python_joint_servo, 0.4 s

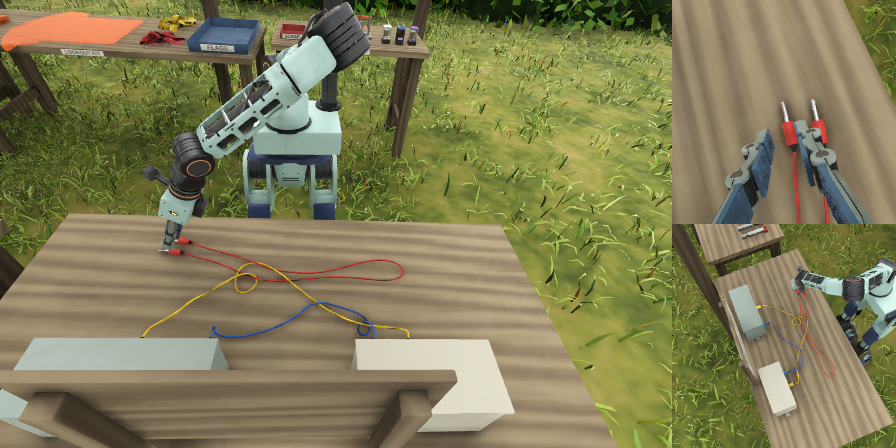R joints -27 58 -65 116 50 34 36, 413 -283 72, -7 -42 -90, -99 15 0, 27. Torso joints 396. Base. Camera 985 44 697, -69 10 -71, 8 99 6
arm.servo_j([-0.471, 1.018, -1.134, 2.024, 0.874, 0.601, 0.636])
arm.gripper.move(0.027)
torso.move(0.396)
base.move(0.000, 0.000, 0.000)

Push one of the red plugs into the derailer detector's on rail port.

arm.servo_j([-0.430, 1.062, -1.061, 2.029, 0.952, 0.536, 0.594])
